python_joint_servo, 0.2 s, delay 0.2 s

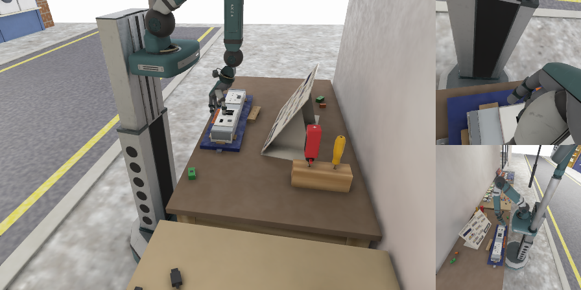R joints -7 41 140 17 -134, 286 -8 137, 20 -41 -89, -78 48 -40, 48, tips 15 4 124, 15 90 126, 6 44 74. Torso joints 864. Base. Camera 682 -1040 688, -30 78 -54, 94 34 -3
arm.servo_j([-0.120, 0.713, 2.440, 0.299, -2.340])
arm.gripper.move(0.048)
arm.move_thumb(0.015, 0.004, 0.124)
arm.move_index(0.015, 0.090, 0.126)
arm.move_middle(0.006, 0.044, 0.074)
torso.move(0.864)
base.move(0.000, 0.000, 0.000)

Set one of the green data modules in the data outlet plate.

arm.servo_j([-0.041, 0.669, 2.456, 0.248, -2.135])
arm.move_thumb(0.015, 0.005, 0.125)
